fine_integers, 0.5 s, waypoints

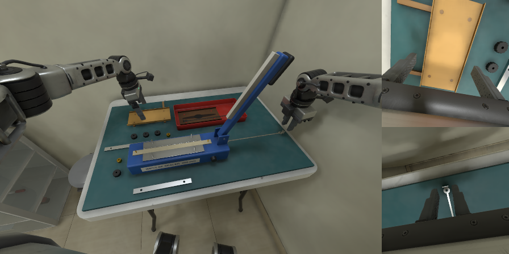R 596 -323 61, 5 -14 -99, -94 -34 0, 25. L 589 312 70, 6 -14 -99, -94 -34 -1, 104. Base. Head 9 47. Camera 119 13 496, 67 11 -73, 16 -99 0
59577,-32271,6134,24977,-17503,1868,2540,58948,31150,6989,25017,-17491,1949,10393,0,0,0,1595,8183

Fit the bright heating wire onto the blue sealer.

59494,-31976,2634,24976,-17492,1854,2540,58938,31140,6992,25015,-17489,1950,10393,-2,5,0,1574,8162
